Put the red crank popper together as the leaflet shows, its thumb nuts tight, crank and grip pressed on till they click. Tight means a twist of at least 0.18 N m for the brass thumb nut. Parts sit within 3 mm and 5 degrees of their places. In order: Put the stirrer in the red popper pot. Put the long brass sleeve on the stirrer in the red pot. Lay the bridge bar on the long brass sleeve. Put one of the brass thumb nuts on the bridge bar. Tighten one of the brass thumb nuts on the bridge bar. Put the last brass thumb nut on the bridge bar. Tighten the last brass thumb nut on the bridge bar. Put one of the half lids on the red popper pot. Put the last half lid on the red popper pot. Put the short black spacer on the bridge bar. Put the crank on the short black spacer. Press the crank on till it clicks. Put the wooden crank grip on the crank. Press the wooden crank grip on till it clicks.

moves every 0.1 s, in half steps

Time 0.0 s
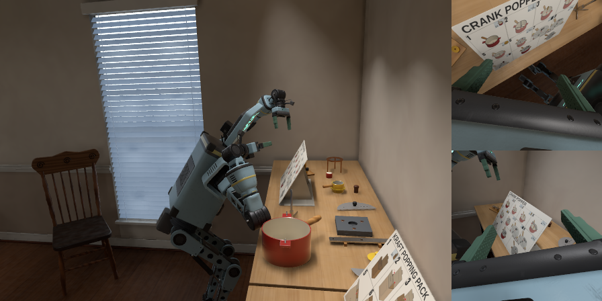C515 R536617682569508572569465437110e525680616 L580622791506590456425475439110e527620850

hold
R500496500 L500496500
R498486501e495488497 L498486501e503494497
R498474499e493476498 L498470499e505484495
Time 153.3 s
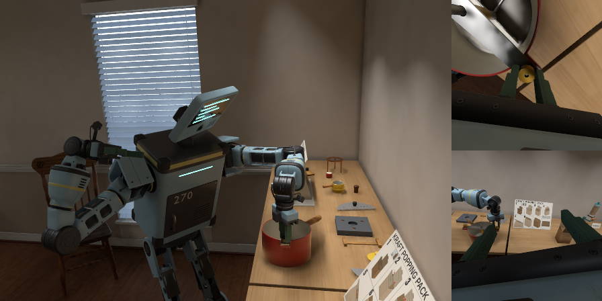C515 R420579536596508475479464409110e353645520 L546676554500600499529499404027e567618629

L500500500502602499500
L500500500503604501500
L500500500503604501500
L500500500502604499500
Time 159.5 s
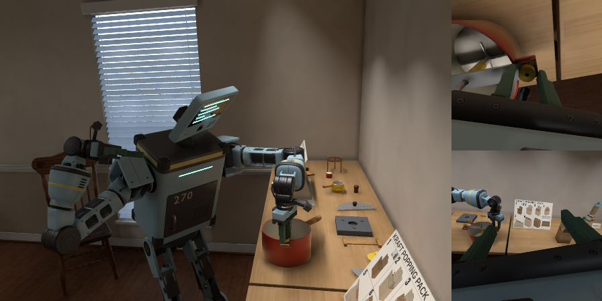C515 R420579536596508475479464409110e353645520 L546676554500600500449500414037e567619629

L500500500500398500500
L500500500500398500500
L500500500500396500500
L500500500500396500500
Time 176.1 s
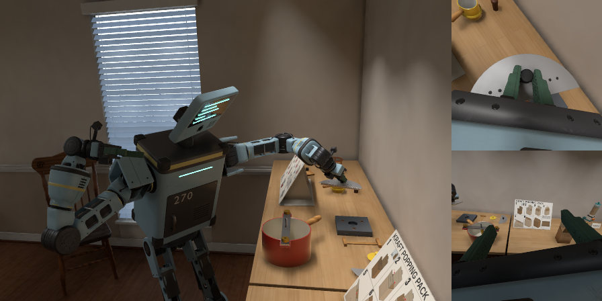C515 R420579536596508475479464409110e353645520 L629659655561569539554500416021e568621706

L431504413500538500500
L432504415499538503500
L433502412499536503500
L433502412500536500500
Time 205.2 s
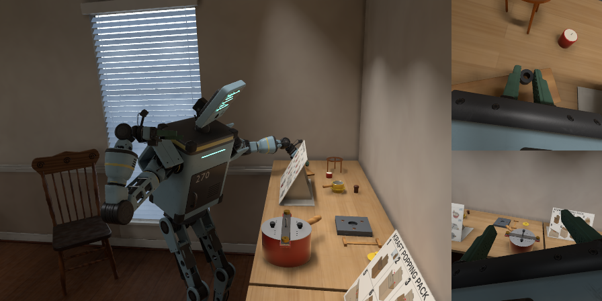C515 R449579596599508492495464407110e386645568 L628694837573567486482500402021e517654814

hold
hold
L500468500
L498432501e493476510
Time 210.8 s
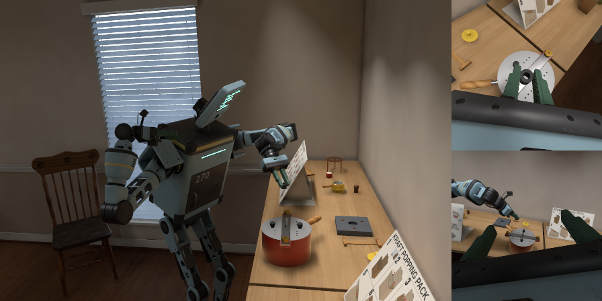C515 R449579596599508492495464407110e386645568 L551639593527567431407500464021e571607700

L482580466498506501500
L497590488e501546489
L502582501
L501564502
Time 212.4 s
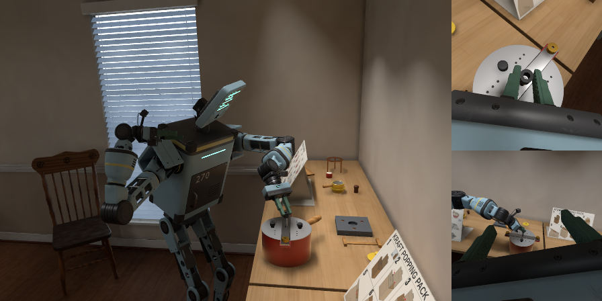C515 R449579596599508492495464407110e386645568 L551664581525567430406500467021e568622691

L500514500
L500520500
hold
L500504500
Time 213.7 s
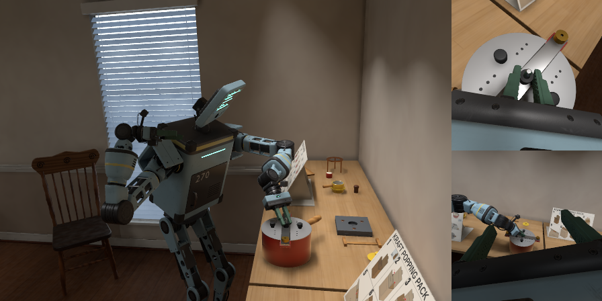C515 R449579596599508492495464407110e386645569 L551675581525566429406500467021e567627691

hold
L500506500502500499523
hold
hold
hold
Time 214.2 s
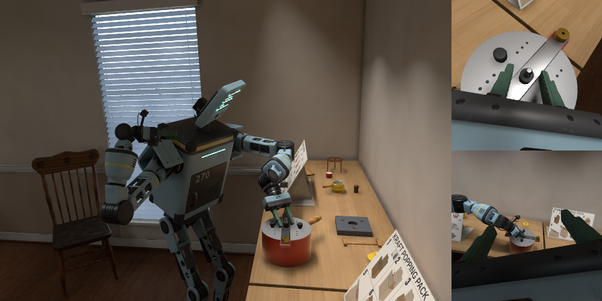C515 R449579596599508492495464407110e386645568 L551676581525567430406500467044e567628690

hold
hold
L498468507
L496434516
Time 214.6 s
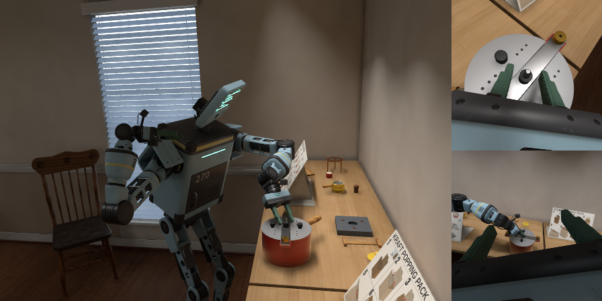C515 R449579596599508492495464407110e386645568 L551670582525567430406500467044e567626691

L497420534
L501428554502500501500e524450541
L511454576507500502500e532460560
L519484595509502504500e536478577
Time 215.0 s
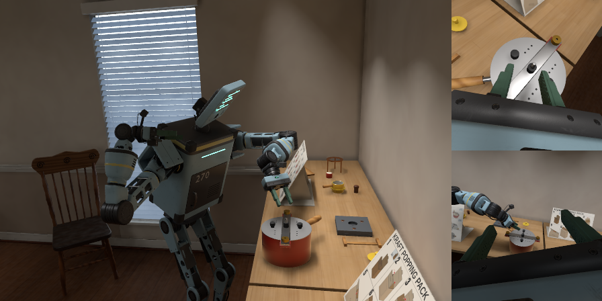C515 R449579596599508492495464407110e386645568 L552658596524569432406500467044e573617700

L521502604509502504500e537490587
L522504606509500502500e532492591
L521504604509500502500e526494592
L521502604509502504500e519492596
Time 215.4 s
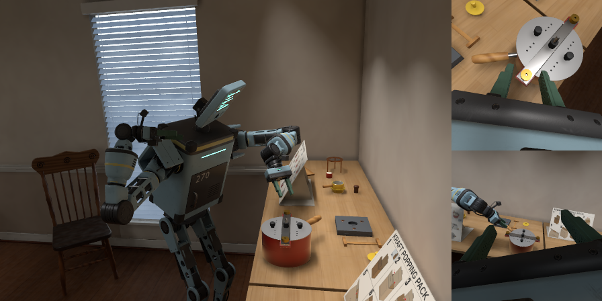C515 R449579596599508492495464407110e386645568 L557658619523573435405501468044e580615720

L520508607509502504500e514498600
L522504606509502504500e509500606
L522506606509502504500e500500604
L521502604509502504500e493498606
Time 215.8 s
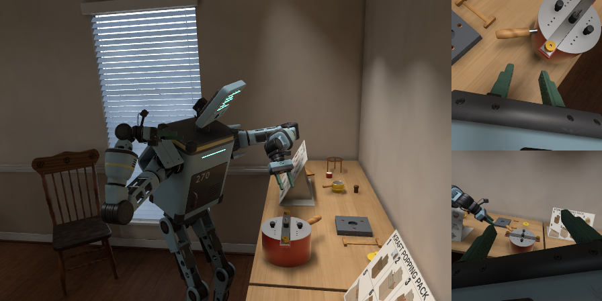C515 R449579596599508492495464407110e386645568 L562658642520577440405501469044e582615742

L520504607509500504500e485502608
L520506607509500504500e477506608
L521504604509502504500
L521502604509502504500
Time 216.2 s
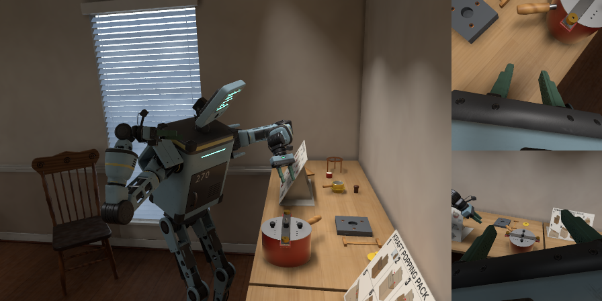C515 R449579596599508492495464407110e386645569 L567659665518581444405501470044e577616767

L522504606509502504500
L521502604509502502500
L521502604509502502500
L519504605509502504500
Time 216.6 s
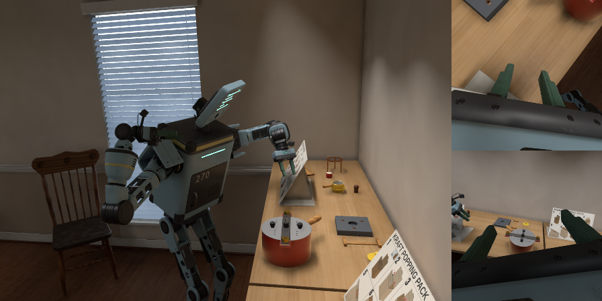C515 R449579596599508492495464407110e387645568 L571659685517584449404502471044e565620790

L519502605509500504500
L519502605509500504500
L519502603509502504500e426526563
L519502603509502504500e426530552
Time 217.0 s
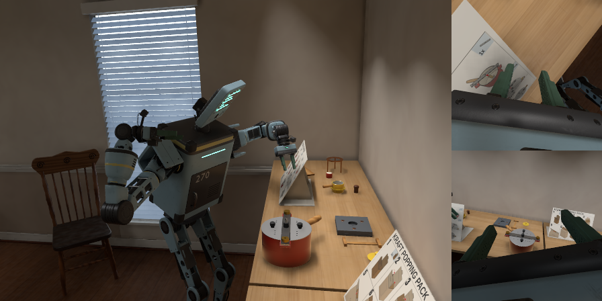C515 R449579596599508492495464407110e386645568 L576659711514588455404501472044e548625806

L517502603509502502500e429528541
L517502605511502501500
L516502606511502503500
L516504606509500504500
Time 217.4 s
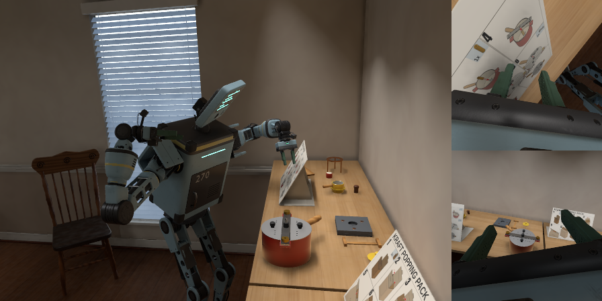C515 R449579596599508492495464407110e386645568 L580660734512591461404502474044e532630815

L513502604509500504500e441516521
L512502607511502503500e452516514
L512500607511502503500e459510510
L511500605511502503500e463506508
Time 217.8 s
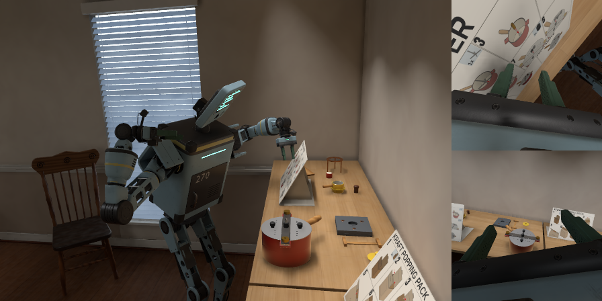C515 R449579596599508492495464407110e386645568 L583660757509594468403501475044e520633819

L509504606511502503500
L509502606511500501500
L507502606511500503500
L506502609513502502500e475474507
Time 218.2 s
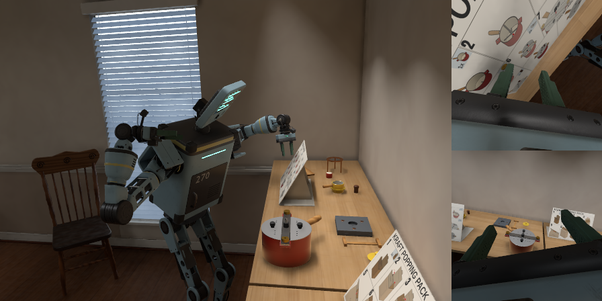C515 R449579596599508492495464407110e386645568 L585660781507597475403501476044e513632821

L507502606513502502500e479468506
L507502606511502503500e481458505
L505502607511502503500
L506498609511500503500
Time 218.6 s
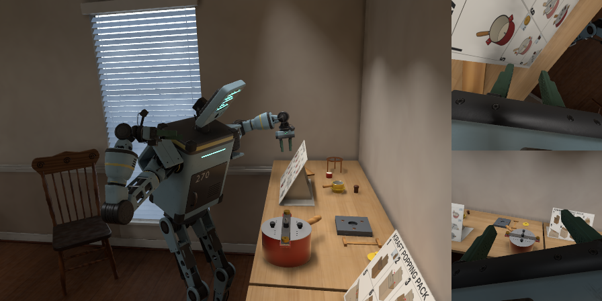C515 R449579596599508492495464407110e386645568 L586660805505598483402501478044e509625822

L507502606511500503500e502472499
L507502606513502502500e506464498
L507502606513502502500
L507502606511502503503
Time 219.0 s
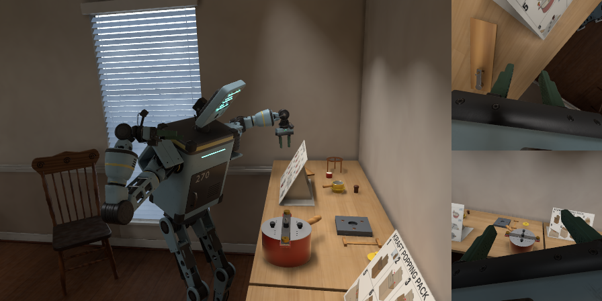C515 R449579596599508492495464407110e386645568 L588660828502600491402500479044e510619821

L507502606511502503500
L509502604513502502500
L507502590511502501500
L506502571509500502500e535500492
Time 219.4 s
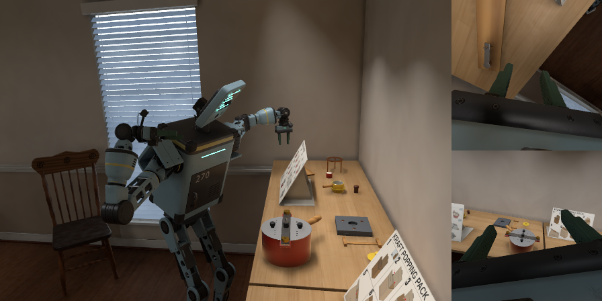C515 R449579596599508492495464407110e386645568 L589660849500600498402500481047e518615820

L505500540
hold
L502500501
hold
hold
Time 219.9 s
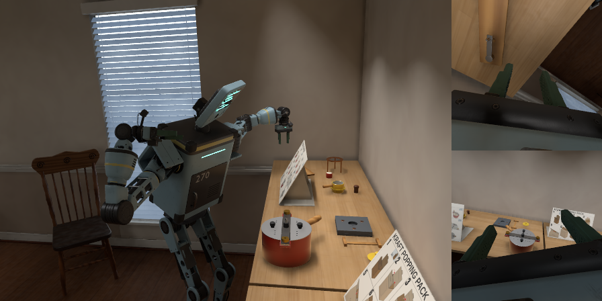C515 R449579596599508492495464407110e386645568 L589660853500600500402500480047e521616819

hold
hold
L501500498
hold
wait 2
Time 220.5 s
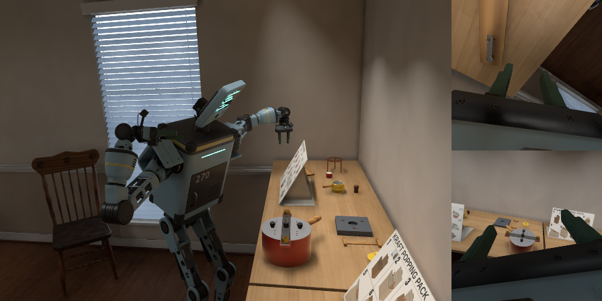C515 R449579596599508492495464407110e386645568 L589660852500600500402500480047e521616819

B500502500
B501506500
L502502501 B502513500
B503520500
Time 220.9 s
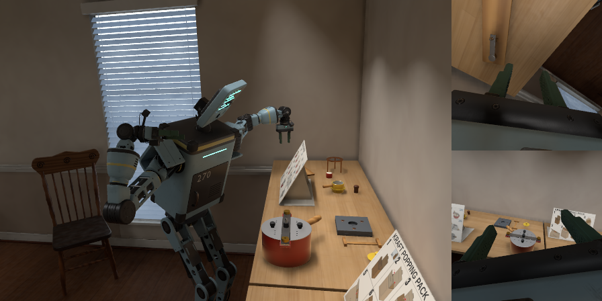C515 R451579598599508492495465407110e388645570 L592660855500600500402500480047e523616821

B504526501
L503504503500500500500 B505530501
B505533501
B505534500
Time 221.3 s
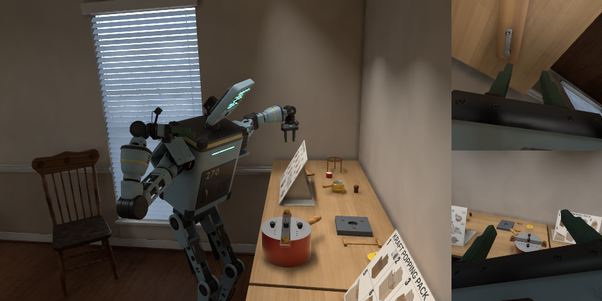C515 R463579607599508492495464407110e399645578 L603660864500600500402500480047e532616830

B505532500
B505529501
B504526501
B503521500
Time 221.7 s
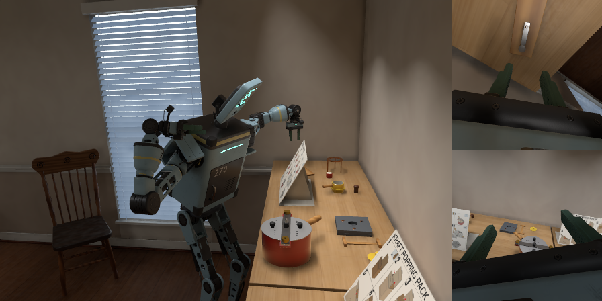C515 R473579616599508492495464407110e409645587 L612660873500600500402500480047e542616838

L498498499 B502514500
B501507500
hold
hold
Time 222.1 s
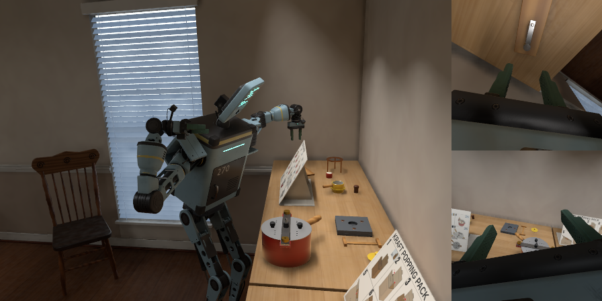C515 R474579618599508492495464407110e412645590 L614660875500600500402500480047e545616841

hold
hold
L501506502
L500530500
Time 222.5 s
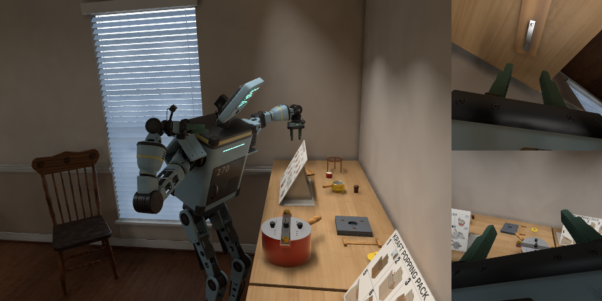C515 R474579618599508492495464407110e412645590 L614661875500600500402500480047e545616841

L499560498
L501582498
L502594499e499536502
L500594500e498538501
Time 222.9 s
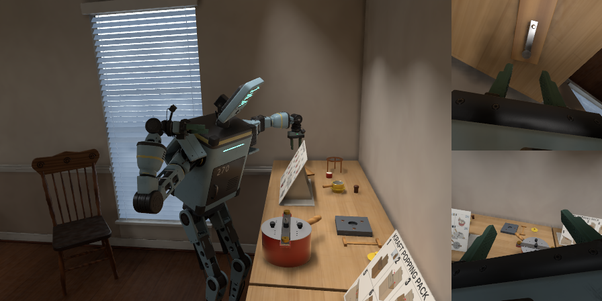C515 R474579618599508492496464407110e412645590 L614680875500600500402500480047e544622842

L500588500e504532499
L499572498e506526498
L500556500
L500532500
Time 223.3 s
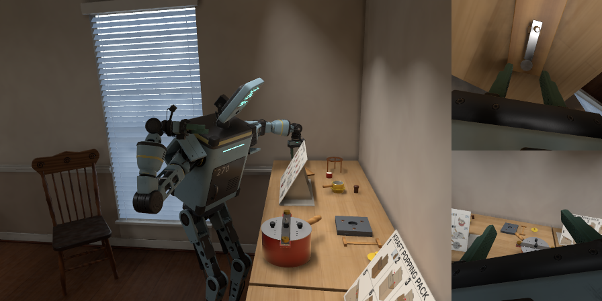C515 R474579618599508492495464407110e412645590 L614695875500600500402500480047e545628841

hold
hold
hold
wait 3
L498500501
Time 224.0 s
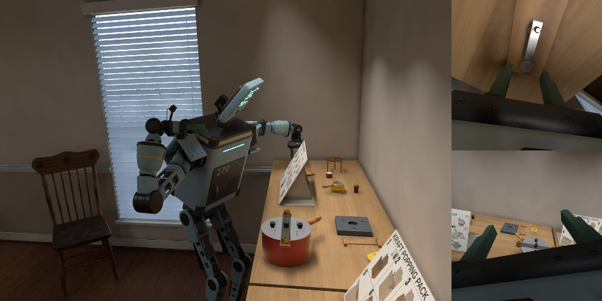C515 R474579618599508492495464407110e412645590 L614695874500600500402500480047e545628841

hold
hold
hold
L502520501500502500500
L502542501
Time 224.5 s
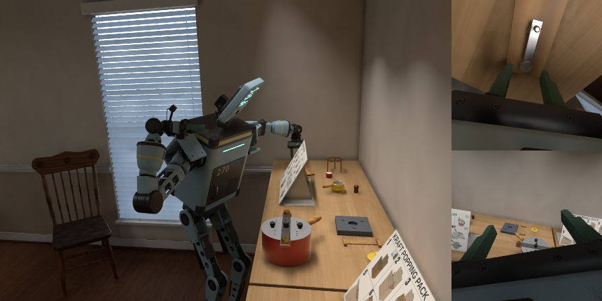C515 R474579617599508492495464407110e412645590 L614697875500600500402500480047e546629841

L501546502500502500500
L501538502
L500522500
hold
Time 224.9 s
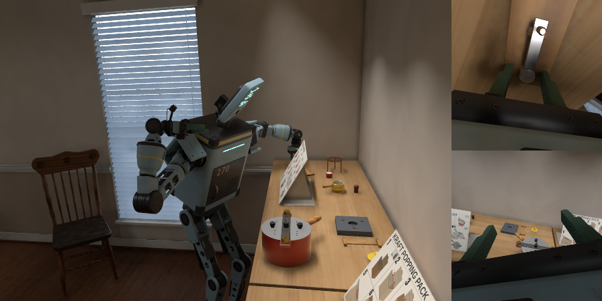C515 R474579618599508492495464407110e412645590 L614705875500600500402500481047e548631840

hold
hold
L500500500500500500460
L500500500500500500460
L500500500500500500460
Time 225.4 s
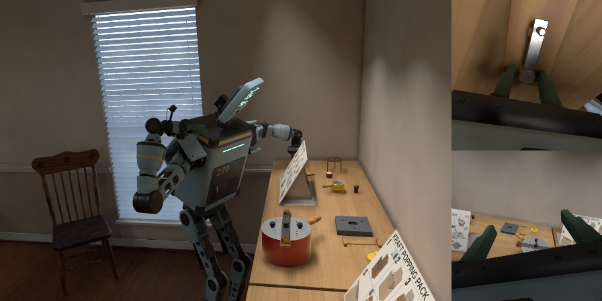C515 R474579618599508492495464407110e412645590 L614705875500600500402500481032e548631840

L500500500500500500469
hold
hold
L500496500
L500482500
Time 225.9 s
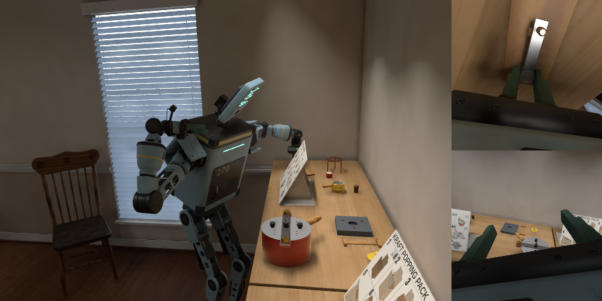C515 R474579618599508492495464407110e412645590 L614705875500600500402500481023e548631840

L498466501
L498460501e488490503
L500464500
L500480500
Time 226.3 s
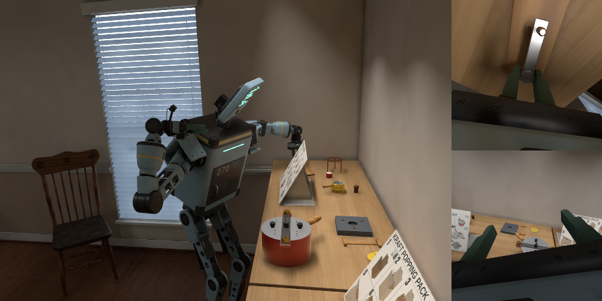C515 R474579617599508492495464407110e412645590 L614697875500600500402500481023e546629841

L500494500
hold
hold
L500466500
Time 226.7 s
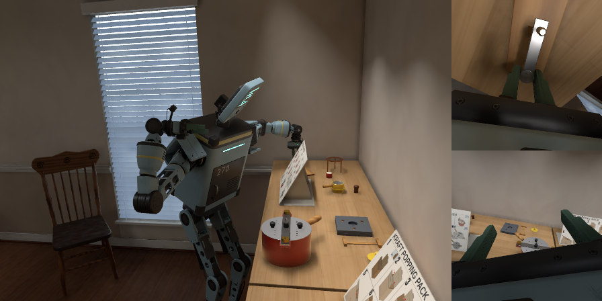C515 R474579618599508492495464407110e412645590 L614695875500600500402500481023e546628841

L500430500
L498408501e492470502
L498398501e496470501
L498394501e500466500
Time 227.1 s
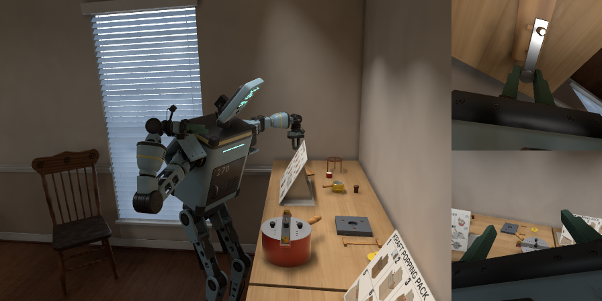C515 R474579617599508492495464407110e412645590 L614677875500600500402500481023e544622842

L500394500e505462496
L498396494498500501500e507462496
L498396484498498499500
L495404466495496497500e489450497
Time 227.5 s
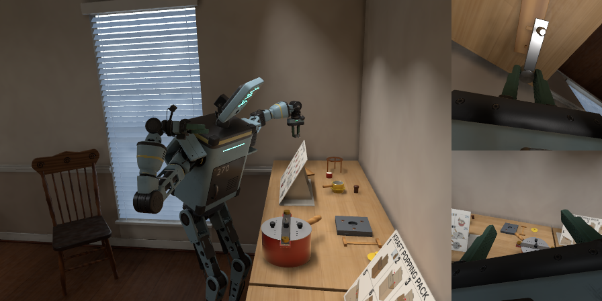C515 R474579618599508492495464407110e412645590 L614651872501600499402501480023e545613841

L494416441493496498500e476436494
L492438419491494496500e461436494
L491458403488492495500e454460498
L489474395486492494500
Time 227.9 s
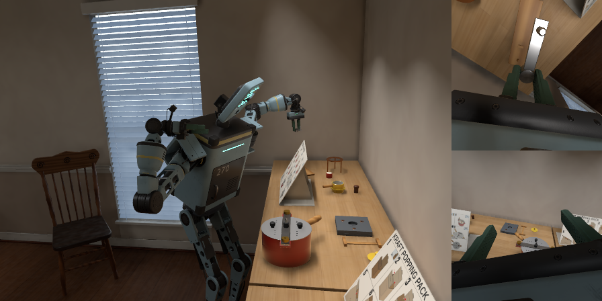C515 R474579617599508492495464407110e412645590 L612639854504600493403503476023e537601840

L490480391486492494500
L490484391486490494500
L490484391486490494500
L490484391486492494500e480512503
